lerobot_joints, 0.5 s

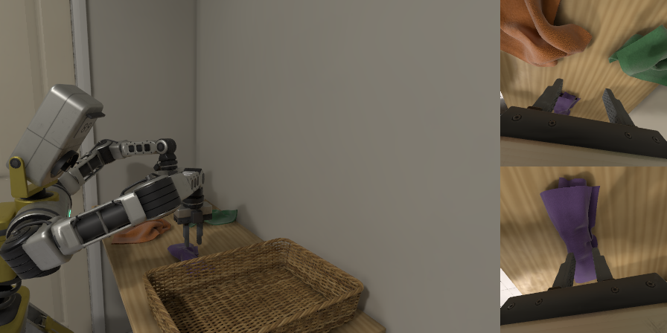R joints 117 20 -108 89 -65 83 -31, 456 -62 71, 0 0 -100, 100 7 0, 30. L joints 121 50 -103 98 115 -85 -35, 454 194 129, 9 -22 -97, 99 13 6, 70. Torso joints 278. Base. Camera 180 -1028 532, 43 88 -21, 90 -43 4
{"right_j1.pos": 116.9, "right_j2.pos": 20.4, "right_j3.pos": -108.4, "right_j4.pos": 88.7, "right_j5.pos": -64.7, "right_j6.pos": 83.1, "right_j7.pos": -31.2, "right_grip.pos": 27, "left_j1.pos": 120.7, "left_j2.pos": 49.6, "left_j3.pos": -102.7, "left_j4.pos": 98.1, "left_j5.pos": 115.5, "left_j6.pos": -85.4, "left_j7.pos": -35.0, "left_grip.pos": 64, "t1.pos": 278.4, "forward.pos": 0.0, "left.pos": 0.0, "turn_left.pos": 0.0}

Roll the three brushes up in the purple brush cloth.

{"right_j1.pos": 117.1, "right_j2.pos": 24.1, "right_j3.pos": -109.9, "right_j4.pos": 78.6, "right_j5.pos": -64.5, "right_j6.pos": 87.6, "right_j7.pos": -44.0, "right_grip.pos": 27, "left_j1.pos": 117.2, "left_j2.pos": 27.3, "left_j3.pos": -104.8, "left_j4.pos": 83.2, "left_j5.pos": 114.8, "left_j6.pos": -87.5, "left_j7.pos": -32.4, "left_grip.pos": 56, "t1.pos": 278.3, "forward.pos": 0.0, "left.pos": 0.0, "turn_left.pos": 0.0}
